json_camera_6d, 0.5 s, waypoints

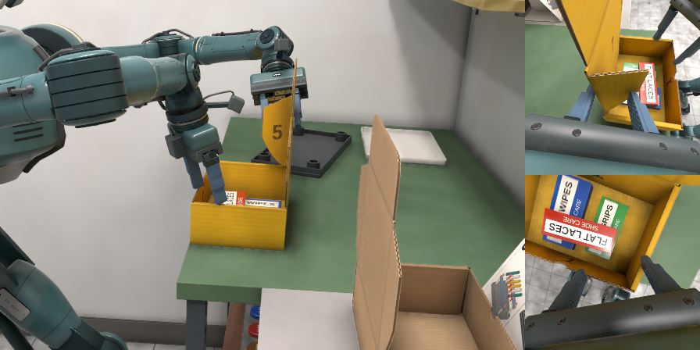R -94 23 1199, 21 89 41, 48 27 -83, 83. L 39 -97 1347, 6 85 -53, -99 13 10, 48. Base. Camera 1293, 5 -95 -32
{"right": {"position": [-0.094, 0.023, 1.199], "rotation": [0.849, -0.373, 0.375, 0.485, 0.265, -0.833], "gripper": 0.083}, "left": {"position": [0.039, -0.097, 1.347], "rotation": [-0.158, -0.512, -0.844, -0.986, 0.133, 0.104], "gripper": 0.048}, "base": [0.000, 0.000, 0.000]}

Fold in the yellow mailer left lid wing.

{"right": {"position": [-0.095, 0.038, 1.204], "rotation": [0.853, -0.358, 0.380, 0.487, 0.282, -0.827], "gripper": 0.084}, "left": {"position": [0.049, -0.088, 1.336], "rotation": [-0.164, -0.614, -0.772, -0.986, 0.131, 0.105], "gripper": 0.008}, "base": [0.000, 0.000, 0.000]}
